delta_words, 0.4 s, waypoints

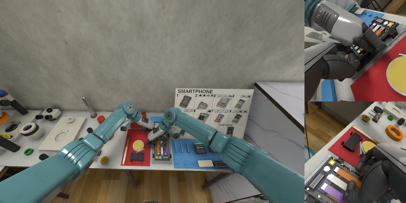R 28 622 281, 18 95 -24, -98 18 -1, 16, tips 17 25 106, 17 69 107, 6 43 74. L -23 618 362, 2 100 0, -100 2 8, 0, tips 33 -78 95, 29 -111 118, 5 -40 64. Base. Camera 646, 0 70 72, 100 0 0

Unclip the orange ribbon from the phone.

R right 1 down 7 away 1 tipaway 0 close 2t500501500i500499500m500500500 L right 1 down 6 near 1 tipleft 1t500500500i499501502m500500500 B500500500
